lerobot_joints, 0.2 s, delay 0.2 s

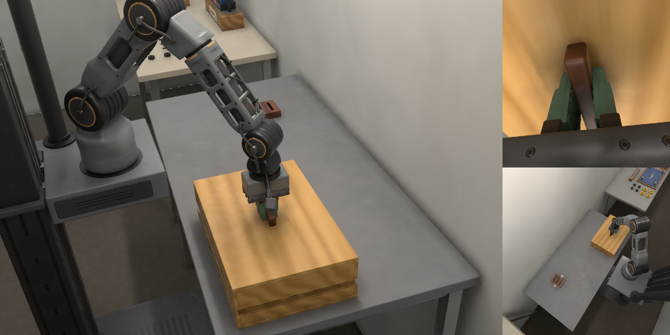R joints 44 36 110 0 35 49, 371 -298 933, 0 0 -100, -100 4 0, 16. Torso joints 581. Base. Camera 63 -1280 1725, 23 81 -55, 95 -32 -7
{"j1.pos": 43.8, "j2.pos": 35.5, "j3.pos": 110.1, "j4.pos": -0.1, "j5.pos": 34.7, "j6.pos": 48.7, "grip.pos": 17, "t1.pos": 580.7, "forward.pos": 0.0, "left.pos": 0.0, "turn_left.pos": 0.0}

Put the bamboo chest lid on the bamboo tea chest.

{"j1.pos": 43.8, "j2.pos": 35.9, "j3.pos": 109.9, "j4.pos": 0.0, "j5.pos": 34.5, "j6.pos": 48.7, "grip.pos": 7, "t1.pos": 580.9, "forward.pos": 0.0, "left.pos": 0.0, "turn_left.pos": 0.0}
